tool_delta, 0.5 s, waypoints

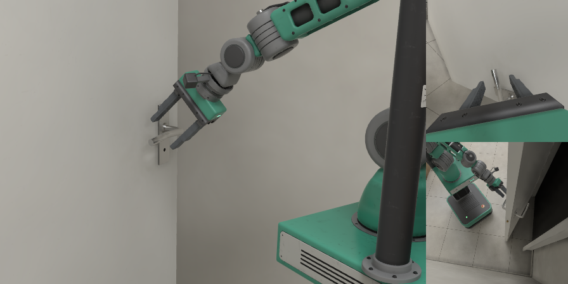R -95 341 1336, -61 70 37, -60 -71 37, 65. Camera 1383, 1 26 96, 100 -2 0

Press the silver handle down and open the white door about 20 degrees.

R500500429501500500515
